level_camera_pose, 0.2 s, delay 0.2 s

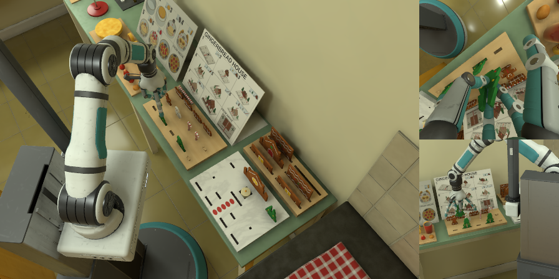R -291 1216 928, 1 100 0, 84 -1 54, 4, tips 0 -12 145, 93 -30 143, 6 6 147, -6 6 146, -94 -31 143. Base. Camera 1370, -5 86 50, 100 6 0
R427804482501600500584499554004t500500500i500500500m500500500r500500500l500500500 B500500500

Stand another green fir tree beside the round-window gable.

R447795465501600500584499554000t500508495i497501502m492492494r508491493l502501502
